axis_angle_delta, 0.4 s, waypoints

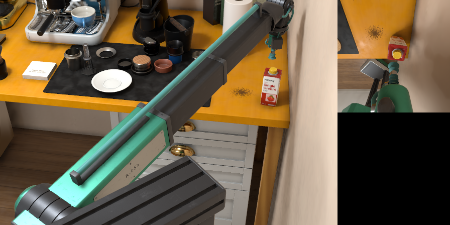R 298 -887 181, 0 1 -100, -52 -85 -1, 40. Camera -648 190 1043, 65 -45 -61, -58 -82 -1

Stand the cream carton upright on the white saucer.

position: -0.9 -0.8 -1.0; rotation: -0.82 -0.37 -0.43 0.4
